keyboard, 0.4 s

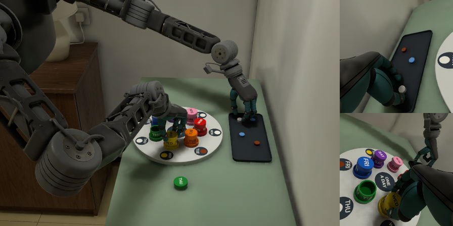R -5 738 945, 0 100 0, 69 0 73, 32, tips 14 21 124, 24 68 125, 6 68 125, -10 43 56. L 233 766 1087, 0 100 0, -66 0 75, 27, tips 15 -26 124, 24 -68 125, 7 -68 125, -10 -40 66. Base. Camera 799, -1 57 82, 100 1 0

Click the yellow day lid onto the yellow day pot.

R> d1 r15 s9 z24 thumb 0 -24 2 index 1 23 1 middle 0 22 2 ring 0 -2 4 L> f11 x12 thumb 0 -3 0 index 0 6 0 middle 0 6 0
